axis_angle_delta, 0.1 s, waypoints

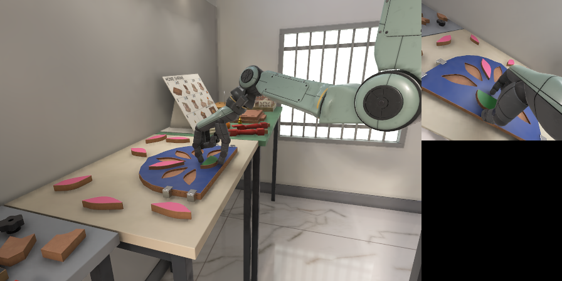R 432 267 37, -11 8 -99, 55 83 0, 29, tips 19 22 149, 20 87 151, 8 52 81, -13 51 72. Base. Camera -261 410 302, 94 -20 -28, -22 -98 -4

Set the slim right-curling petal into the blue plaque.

position: 0.0 0.0 0.3; rotation: 0.17 -0.05 0.99 0.6; gripper: 3.0; thumb: 0.0 -0.2 0.0; index: 0.0 0.2 -0.1; middle: -0.1 0.0 0.7; ring: 0.0 -0.1 0.6
